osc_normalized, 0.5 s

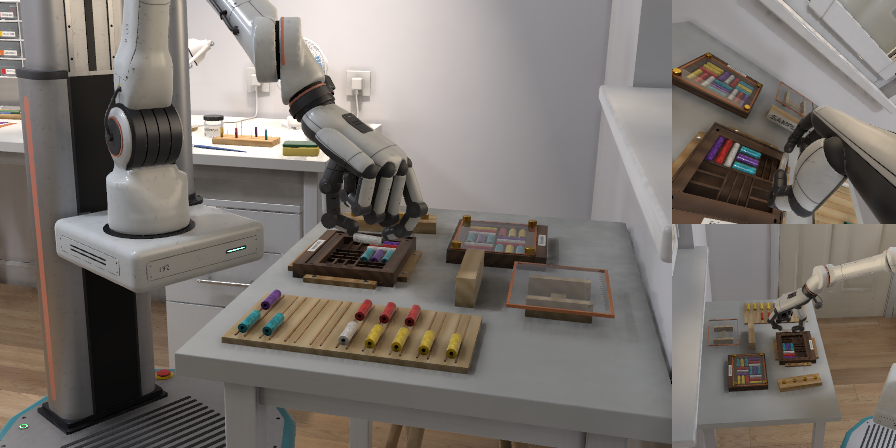R 616 9 55, 0 -1 -100, 95 31 0, 21, tips 24 37 155, 24 95 157, 9 64 89, -14 61 80, -32 60 72. Base. Camera 1339 -787 377, -68 68 -27, 71 71 1

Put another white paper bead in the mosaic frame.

[-0.074, 0.122, -0.127, -0.004, -0.006, 0.283, 0.92, 0.000, 0.000, 0.000, 0.000, 0.000, 0.000, 0.000, 0.000, 0.000, 0.000, 0.000, 0.000, 0.000, 0.000, 0.000, 0.000, 0.000, 0.000]
